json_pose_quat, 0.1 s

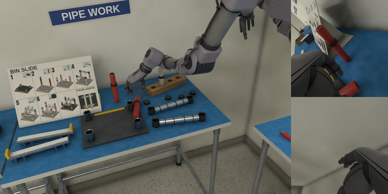R 606 -246 1098, -6 -19 -98, 86 -50 4, 96, tips 15 -12 123, 26 105 124, 5 106 125, -16 106 122, -40 102 103. L 538 444 930, 0 0 -100, -32 -95 0, 43, tips 15 -18 125, 23 -76 125, 5 -75 125, -11 -40 66, -27 -38 59. Base. Camera -518 669 1558, 82 -21 -53, -30 -95 -9
{"right": {"position": [0.606, -0.246, 1.098], "rotation": [0.069, 0.864, 0.493, -0.076], "gripper": 0.096, "thumb": [0.015, -0.012, 0.123], "index": [0.026, 0.105, 0.124], "middle": [0.005, 0.106, 0.125], "ring": [-0.016, 0.106, 0.122], "little": [-0.040, 0.102, 0.103]}, "left": {"position": [0.538, 0.444, 0.930], "rotation": [0.001, 0.987, -0.163, 0.000], "gripper": 0.043, "thumb": [0.015, -0.018, 0.125], "index": [0.023, -0.076, 0.125], "middle": [0.005, -0.075, 0.125], "ring": [-0.011, -0.040, 0.066], "little": [-0.027, -0.038, 0.059]}, "base": [0.000, 0.000, 0.000]}

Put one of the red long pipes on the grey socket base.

{"right": {"position": [0.606, -0.246, 1.099]}, "left": {"position": [0.538, 0.444, 0.924], "gripper": 0.042, "thumb": [0.015, -0.021, 0.124], "index": [0.023, -0.075, 0.125], "middle": [0.005, -0.074, 0.125]}}
